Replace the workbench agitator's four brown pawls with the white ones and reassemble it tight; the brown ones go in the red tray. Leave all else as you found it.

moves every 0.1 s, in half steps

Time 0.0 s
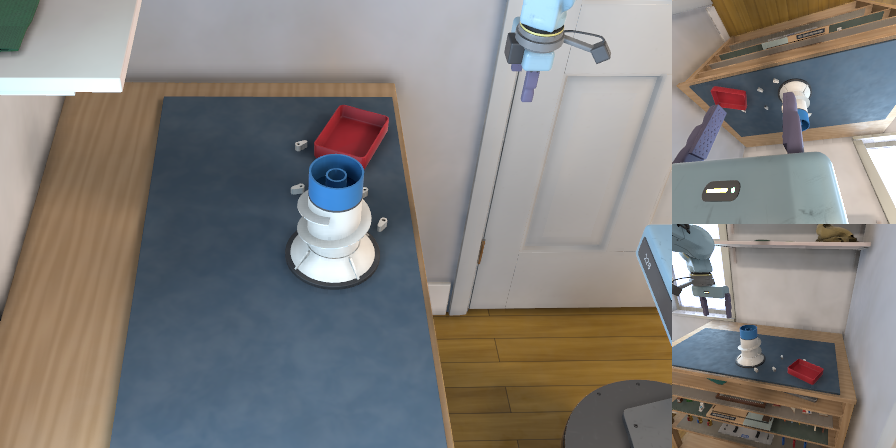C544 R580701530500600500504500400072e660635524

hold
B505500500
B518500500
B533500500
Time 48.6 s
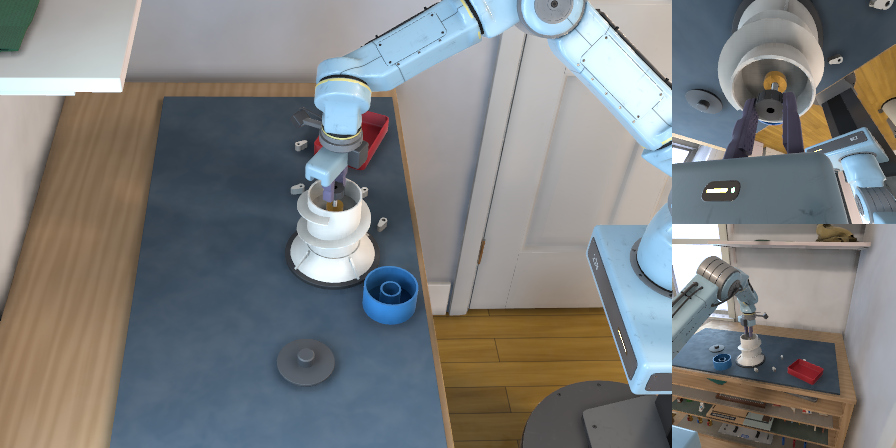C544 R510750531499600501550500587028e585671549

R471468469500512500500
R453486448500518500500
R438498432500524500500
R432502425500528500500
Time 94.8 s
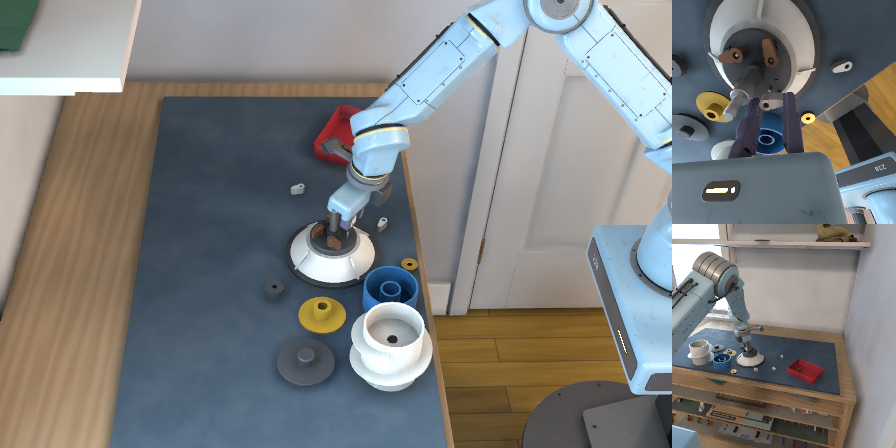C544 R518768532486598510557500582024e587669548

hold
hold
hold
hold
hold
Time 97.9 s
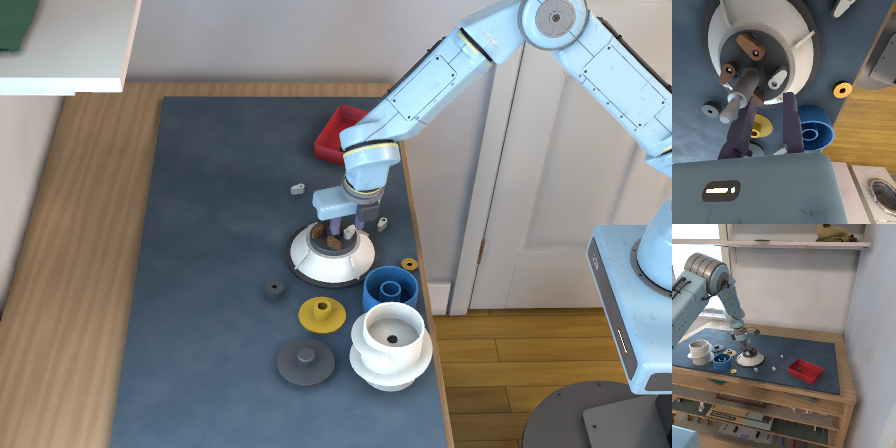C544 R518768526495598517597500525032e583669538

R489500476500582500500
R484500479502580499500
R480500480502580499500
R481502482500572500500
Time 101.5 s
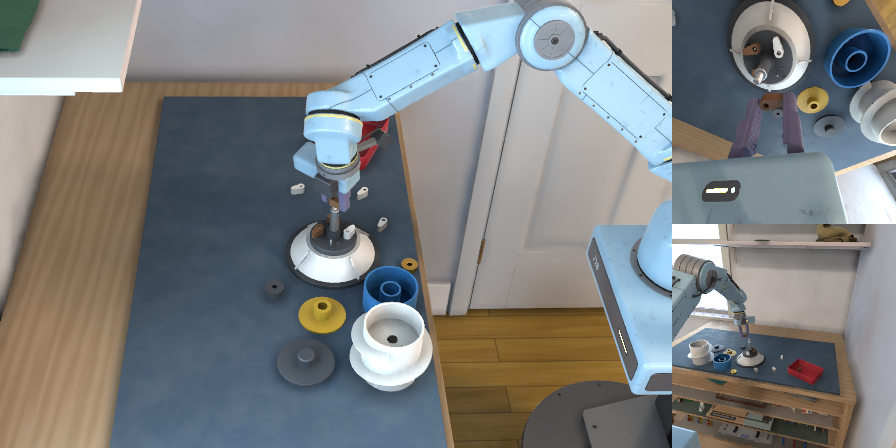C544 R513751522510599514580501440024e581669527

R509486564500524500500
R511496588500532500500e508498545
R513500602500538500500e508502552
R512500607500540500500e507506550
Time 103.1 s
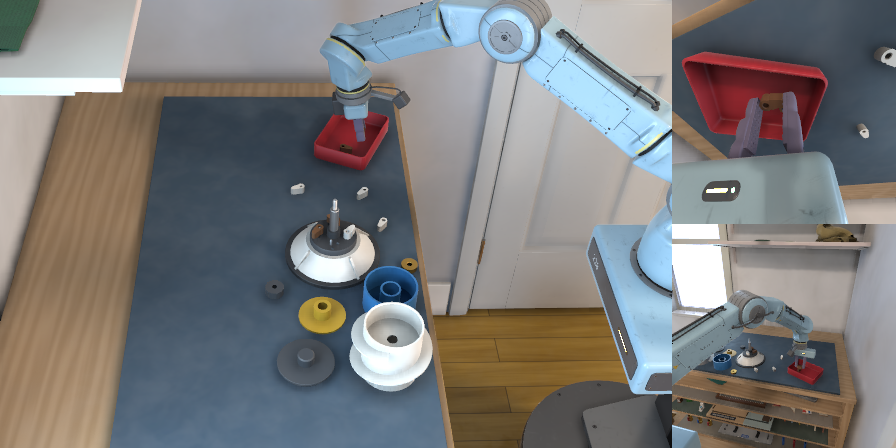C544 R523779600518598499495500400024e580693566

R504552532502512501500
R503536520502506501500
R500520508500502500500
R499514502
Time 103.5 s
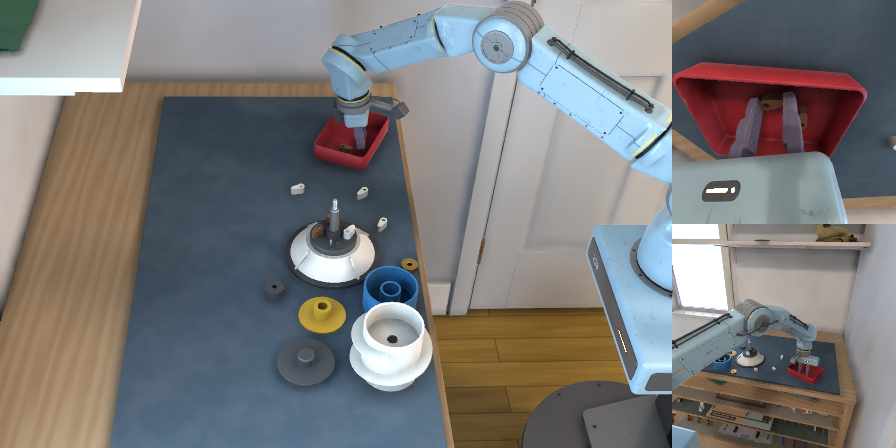C544 R523786604517598499490500400024e579700570

hold
hold
hold
R502502499500500500510
R502502499500500500508
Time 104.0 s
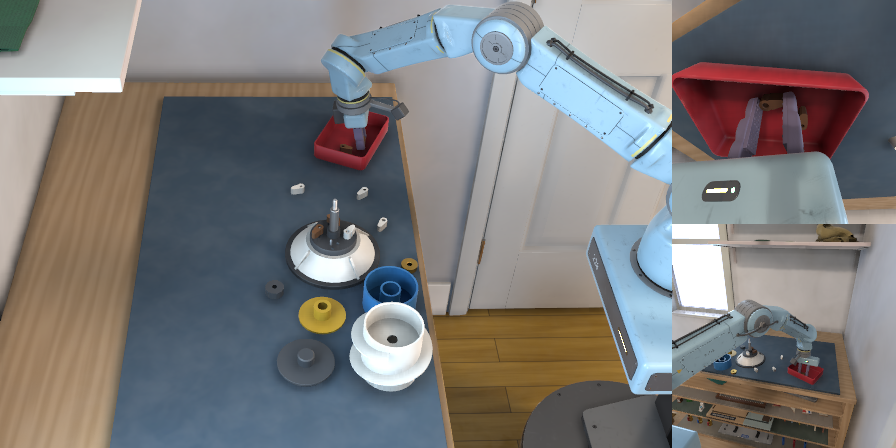C544 R523786604517598499490500400027e579700570

R500500500
hold
hold
hold
R499498498
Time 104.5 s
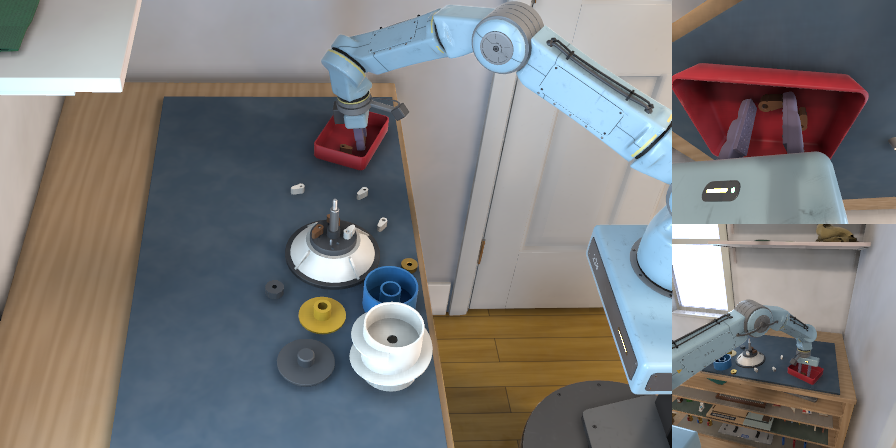C544 R523786604517598499490500400032e579700570

R499496496
R499488496
R499478498
R501460496500502500500
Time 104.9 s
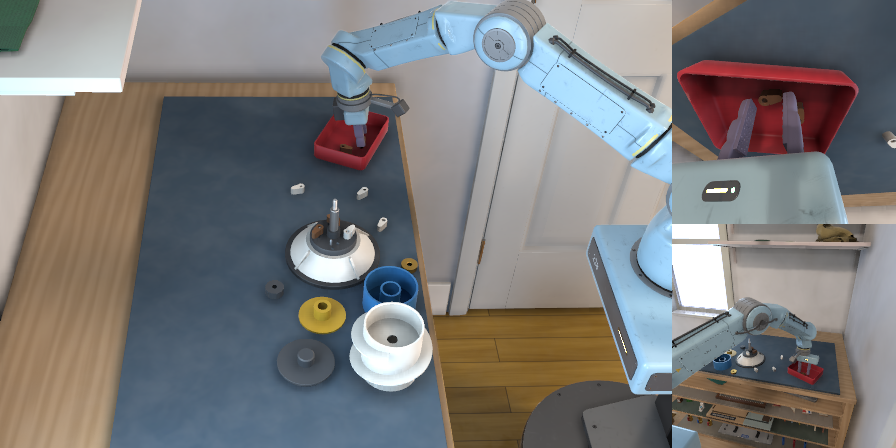C544 R523783603517598499490500400032e579698569

R500450485500508500500
R498460461500518500500
R495478435500530500500
R493490413500542500500
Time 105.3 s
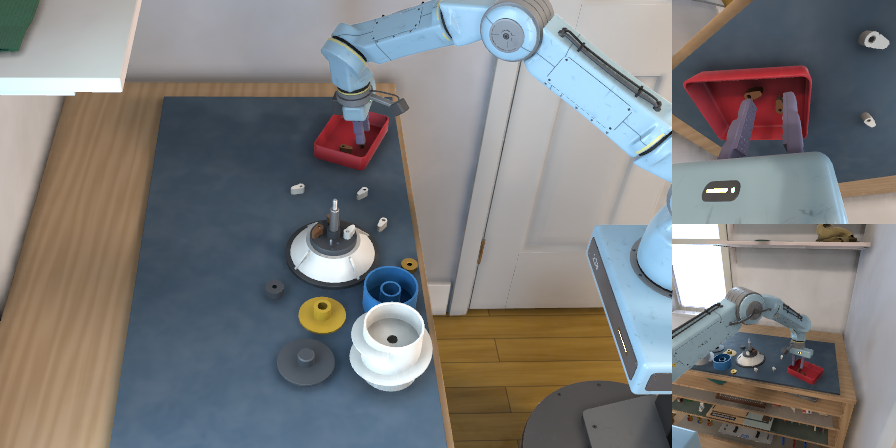C544 R523775593516599496473500404032e580690564

R494496400500548500500
R495500396500550500500e498464455
R494502402500548500500
R496514422500538500500
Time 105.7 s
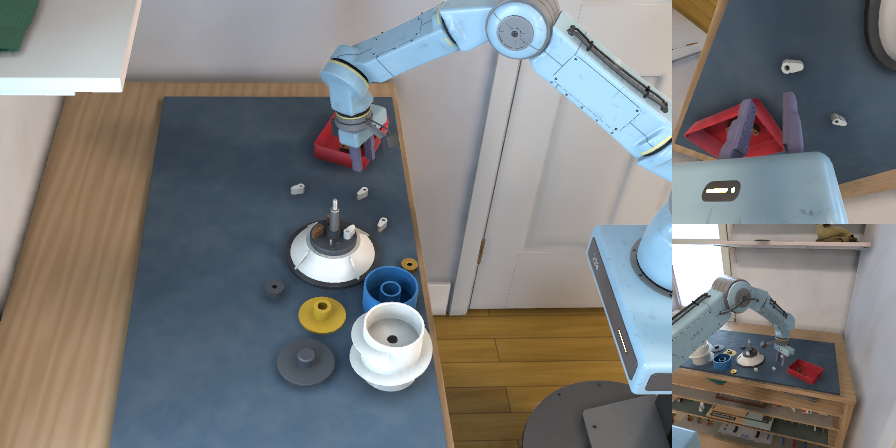C544 R521776572514599491441500419032e579683554

R497526443499528498500
R498530469499516498500
R499524490
R499514498
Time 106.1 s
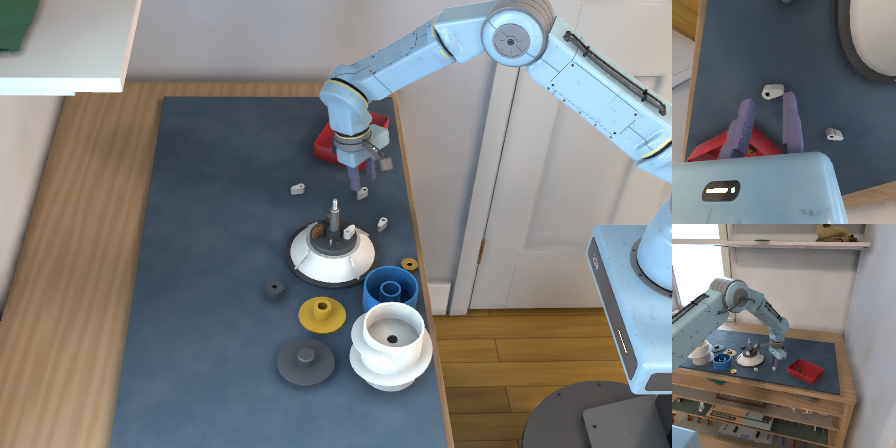C544 R521781566513599489433501425032e577683551

R500506500
hold
hold
hold
R498504501
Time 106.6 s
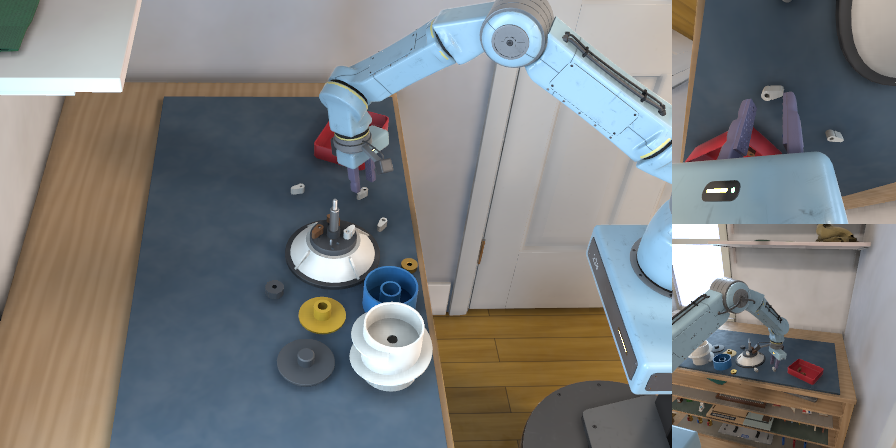C544 R521782566513599489434501425032e577684551

R499508502500502500500
R499512502
R500512500
R500514500
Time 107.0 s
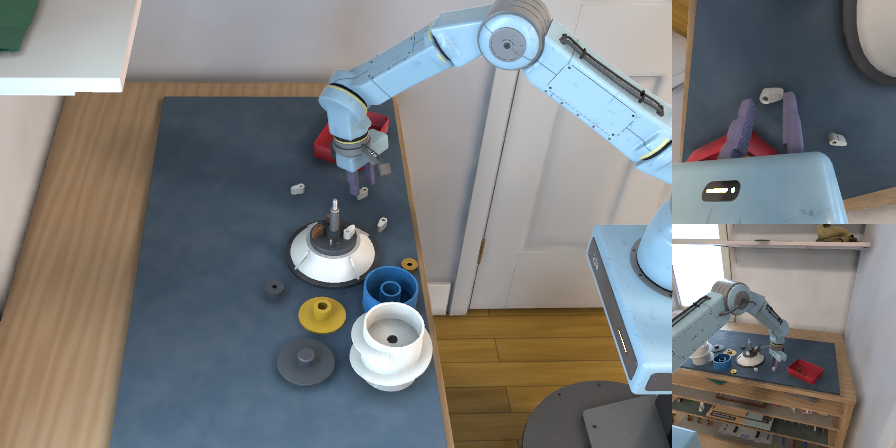C544 R521784566513599489433501426032e576685551

R500518500
R501518504
R503512503
hold
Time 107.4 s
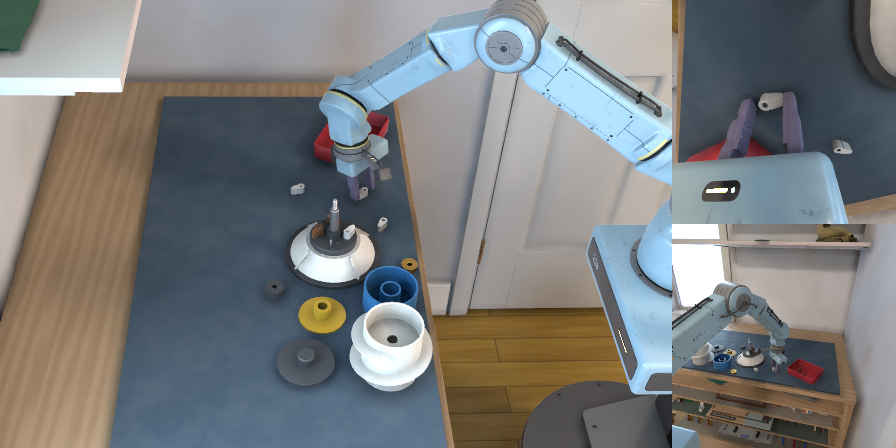C544 R521787567513599489433501426032e575687552

R502502499
R500500500500500500467
hold
hold
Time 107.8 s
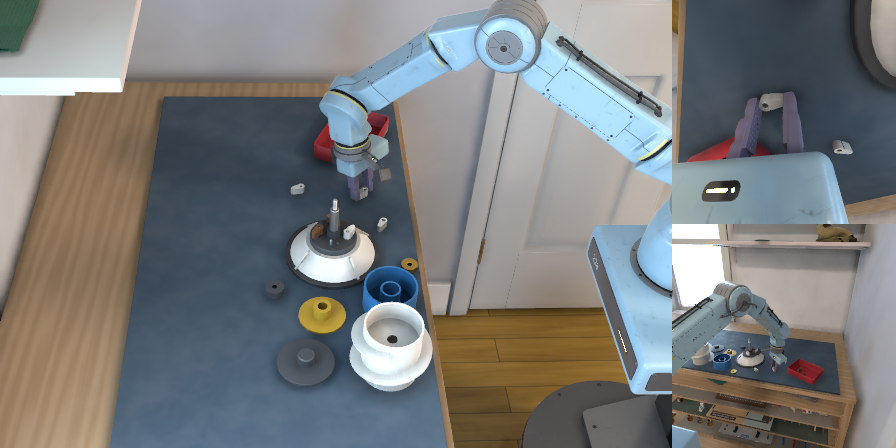C544 R521787567513599489433501426025e575687552

hold
hold
hold
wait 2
R500494500
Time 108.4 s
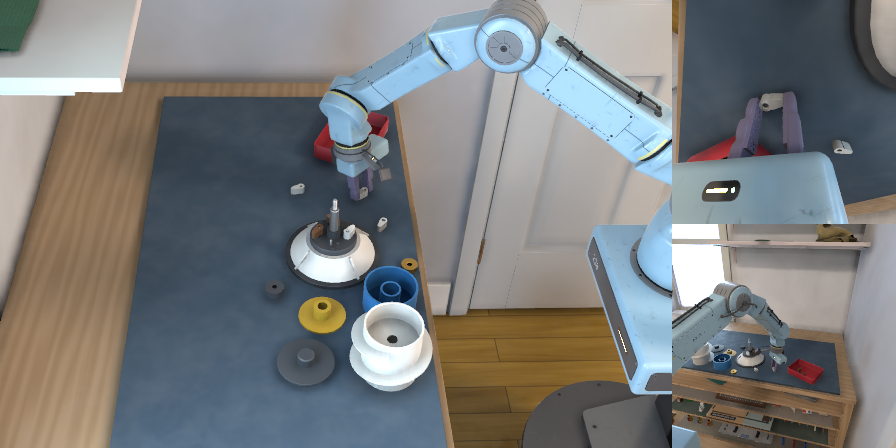C544 R521787567513599489433501426024e575687552

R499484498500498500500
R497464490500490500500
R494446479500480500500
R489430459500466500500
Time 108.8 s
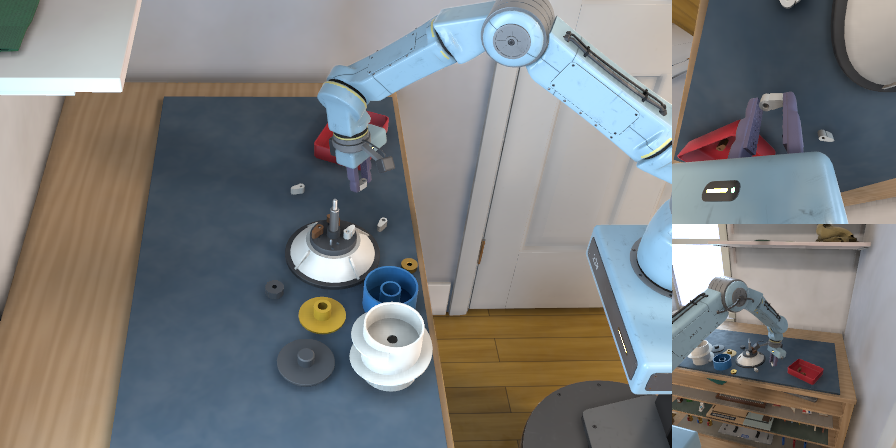C544 R520778564514599491441501419024e577683550

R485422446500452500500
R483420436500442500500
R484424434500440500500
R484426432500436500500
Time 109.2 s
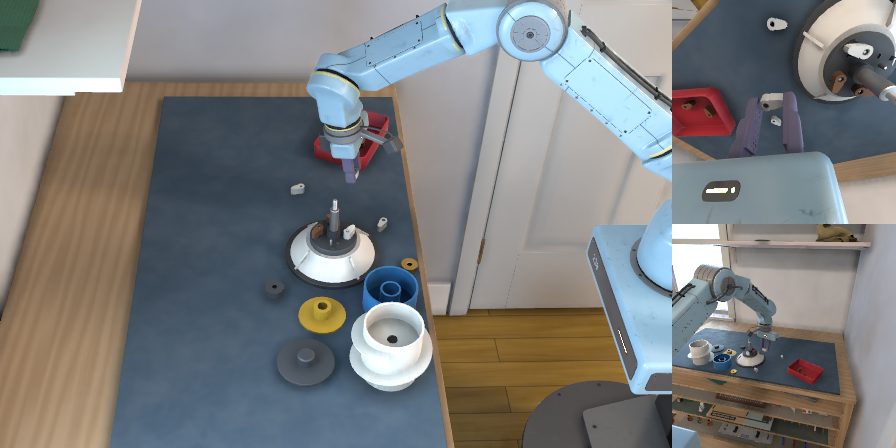C544 R517761550517599497480501402024e580675541

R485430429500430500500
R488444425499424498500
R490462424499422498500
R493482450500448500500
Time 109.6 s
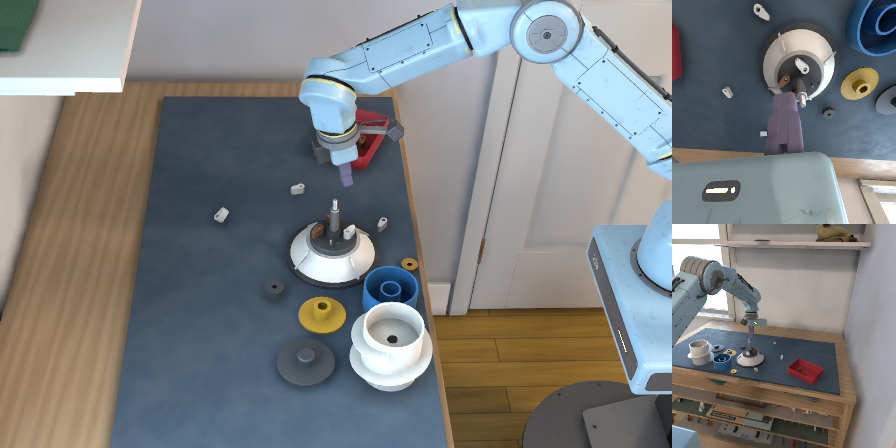C544 R514750534516598507535501406000e581670533

hold
hold
hold
R500500500500500500540
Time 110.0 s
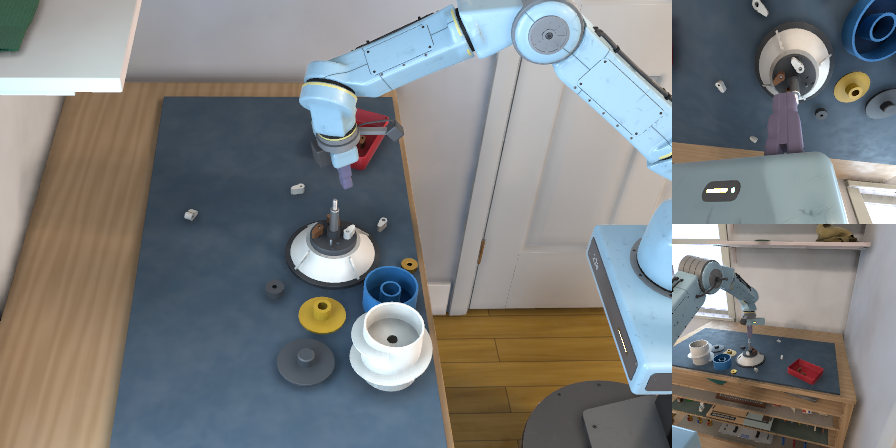C544 R514750533516598507537501407000e581670531

R500500500500500500540
R500500500500500500540
R500500500500500500531
hold
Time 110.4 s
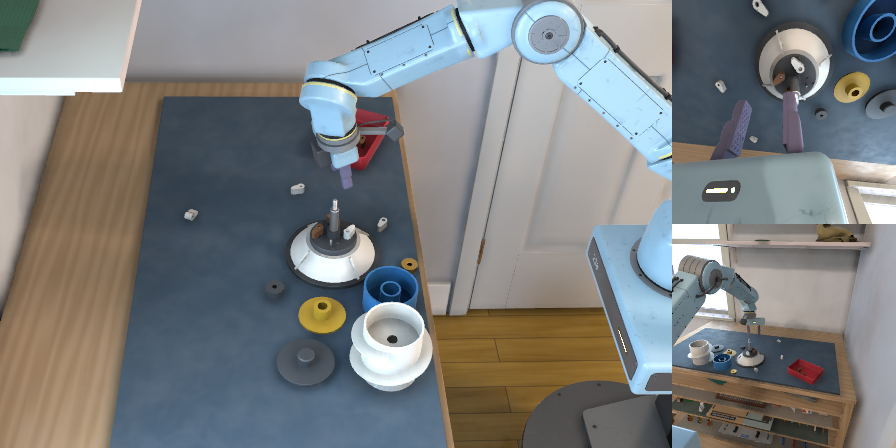C544 R514750534516598507537501407042e581670531

hold
hold
hold
R495502503501494498491
R488506508503486497500
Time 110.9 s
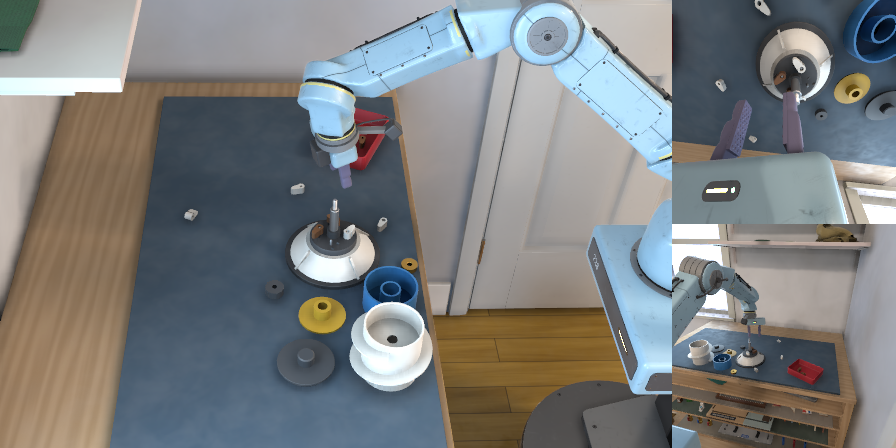C544 R513751534517598509540501408034e581670531

R469516517506466492500
R450524528509444489500
R433534537515428486500
R426536539519420487500
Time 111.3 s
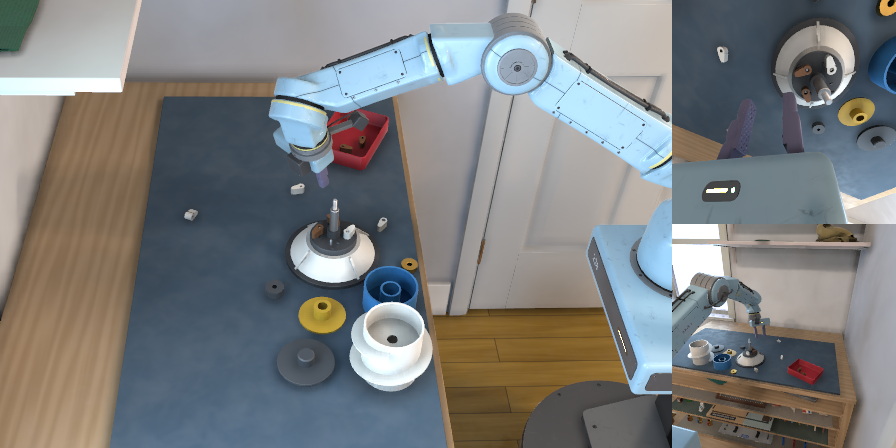C544 R502756540518595525575503434033e572682529

R419538538522414490500
R417538537523414494500
R414536534526414497500
R414534527525414501500
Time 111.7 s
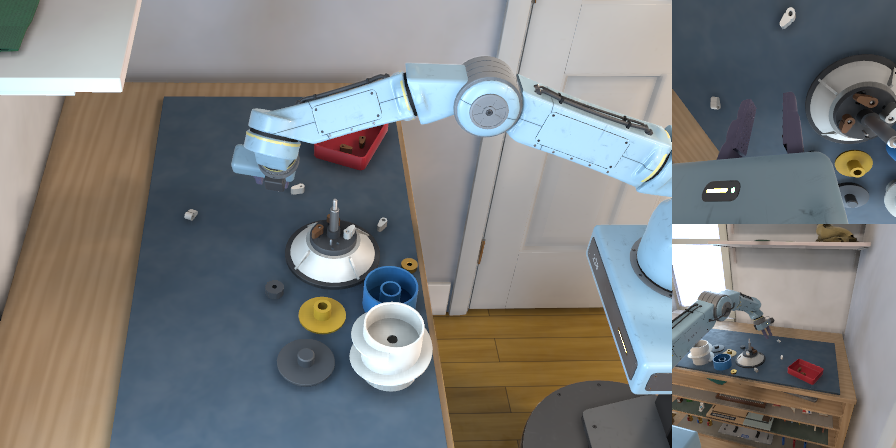C544 R484764548499588548600505493033e564698525

R413534523524414506500
R415534523523414510500
R418536518522414513500
R419536514519412516500
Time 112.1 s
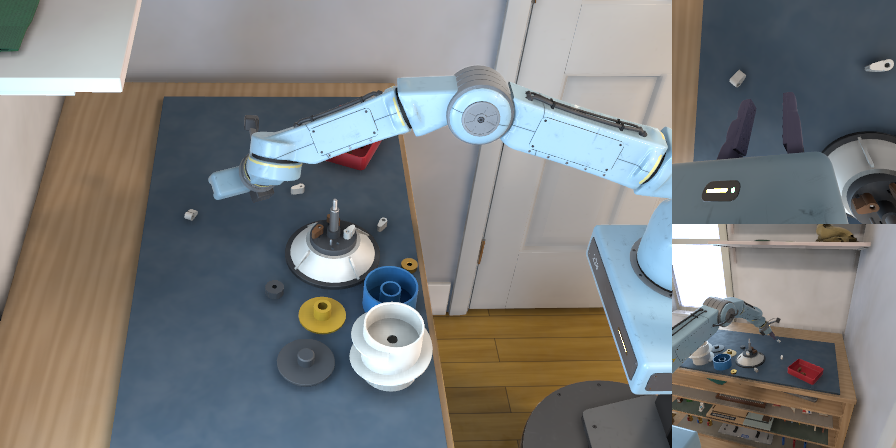C544 R466771552462578550584506554033e562704527

R423536508515414519500e502520555
R427534507512416522500
R438528507508424521500
R449526503505434519500
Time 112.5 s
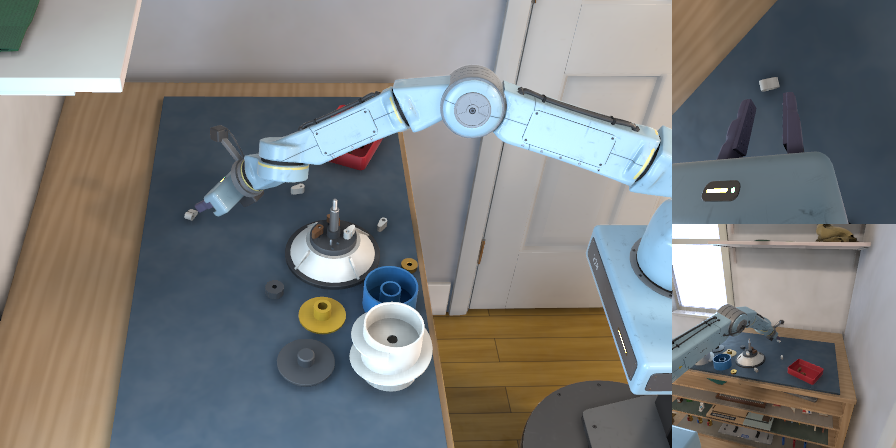C544 R452778554430567524539508592033e562711539

R465518501502452514500
R480510501501472510500
R490500503500486506500
hold
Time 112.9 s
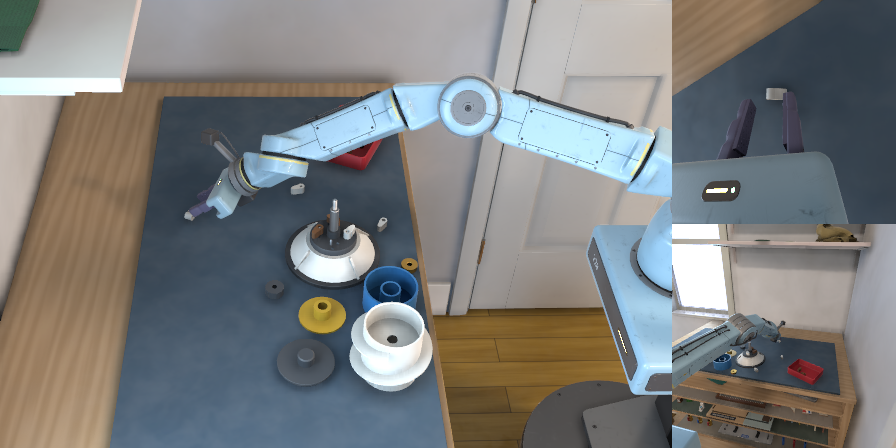C544 R448780554423562511520508598033e563719548

hold
hold
R499500498
hold
hold
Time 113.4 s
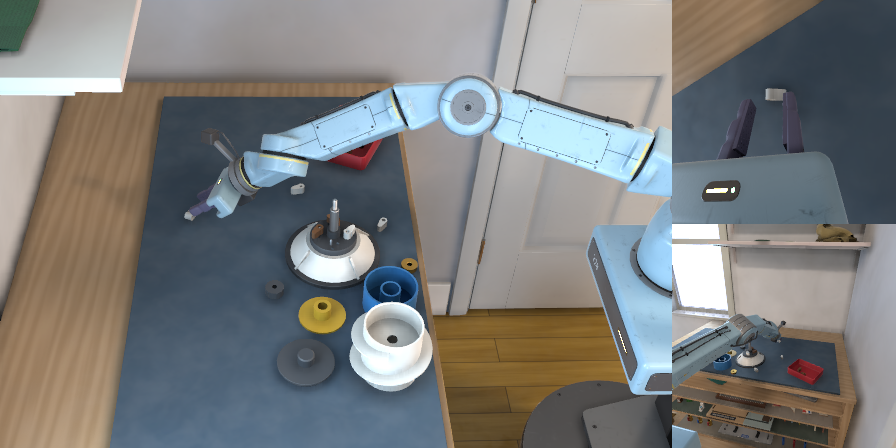C544 R448780554422562511520509598033e563719548

R496502499
R490502501
R488504501
R488502503
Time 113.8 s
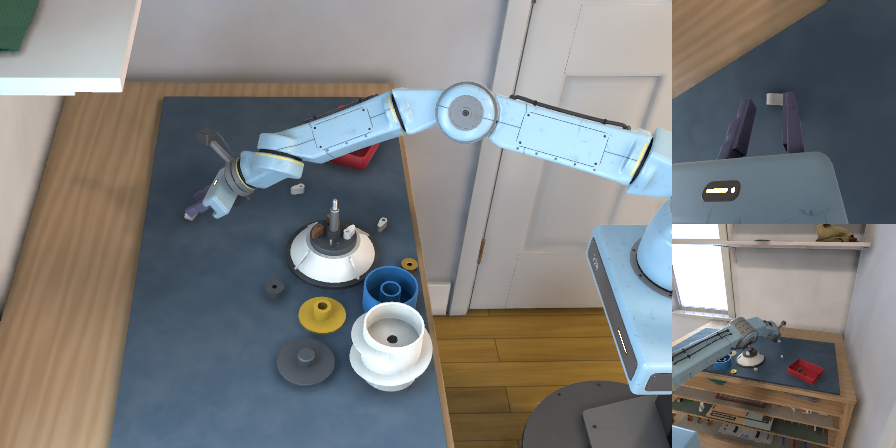C544 R446781555423562511520509598033e563723548

R488504503
R488504503
R494508502
R498510501
